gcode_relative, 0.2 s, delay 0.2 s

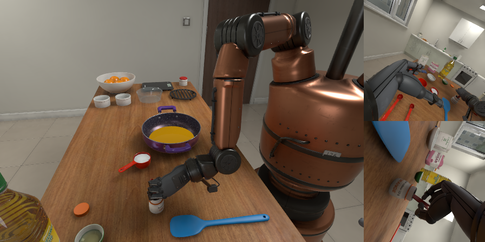R 579 -343 72, 10 -85 -51, 99 5 10, 4, tips 14 26 91, 16 48 92, 5 37 56, -8 35 50. L 575 72 210, -5 -98 -18, -100 5 0, 81, tips 13 10 103, 18 -89 104, 3 -89 105, -11 -90 102. Camera 853 -67 501, -73 -48 -49, -56 83 2

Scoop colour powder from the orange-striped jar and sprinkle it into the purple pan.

T1 G91 G1 X0.2 Y-0.4 Z-0.6 A2.2 B-0.3 C0.1 S0.3
